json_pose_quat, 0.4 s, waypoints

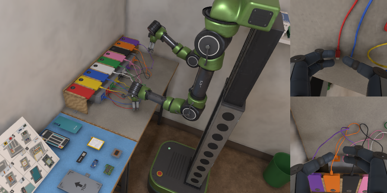R 506 -371 186, 8 -3 -100, -9 100 -4, 18, tips 0 -18 129, 12 17 131, -12 17 131. L 432 90 18, -5 -6 -100, 49 -87 3, 14, tips 0 16 129, 12 -15 131, -12 -15 131. Base. Camera 76 1048 1063, 22 -70 -68, -92 -37 9
{"right": {"position": [0.506, -0.371, 0.186], "rotation": [0.039, -0.047, 0.998, -0.017], "gripper": 0.018, "thumb": [0.000, -0.018, 0.129], "index": [0.012, 0.017, 0.131], "middle": [-0.012, 0.017, 0.131]}, "left": {"position": [0.432, 0.090, 0.018], "rotation": [0.023, 0.967, 0.253, -0.030], "gripper": 0.014, "thumb": [0.000, 0.016, 0.129], "index": [0.012, -0.015, 0.131], "middle": [-0.012, -0.015, 0.131]}, "base": [0.000, 0.000, 0.000]}

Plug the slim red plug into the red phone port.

{"right": {"gripper": 0.019, "middle": [-0.012, 0.018, 0.131]}, "left": {"position": [0.432, 0.092, 0.008], "rotation": [0.027, 0.963, 0.265, -0.029], "index": [0.012, -0.016, 0.131]}}
